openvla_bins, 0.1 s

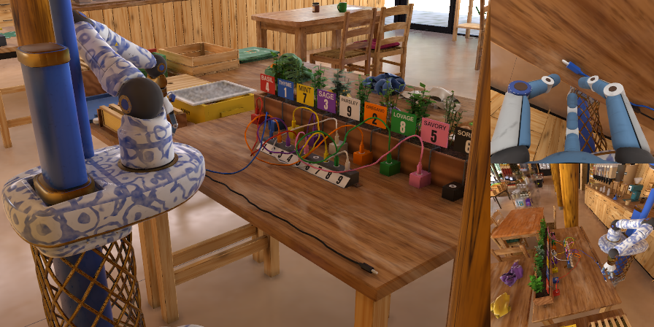R -288 -91 1900, 2 91 41, 62 31 -72, 30, tips 0 -30 147, 17 10 147, -17 10 147. Base. Camera 1505, -4 -92 -38

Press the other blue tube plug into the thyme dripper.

130 133 132 128 132 130 54 128 128 128 128 128 128 128 128 128 128 128 128
